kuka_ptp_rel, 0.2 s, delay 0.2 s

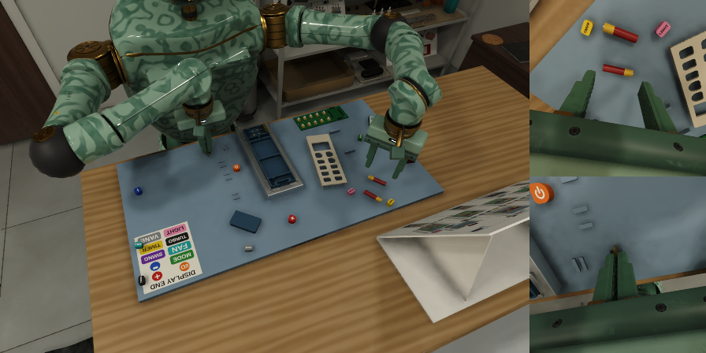R joints 117 23 -81 133 -118 116 -104, 374 -56 833, 0 1 -100, -6 -100 -1, 3. L joints 125 44 -93 81 -123 120 -60, 639 286 867, 0 0 -100, -84 -55 0, 54. Torso joints 108. Base. Camera 989 -180 1468, -57 27 -78, 42 91 0

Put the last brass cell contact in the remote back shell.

R: PTP_REL {A1 1.75, A2 -0.33, A3 1.64, A4 -0.91, A5 2.11, A6 1.07, A7 -0.76}
R: GRIP(0.4)
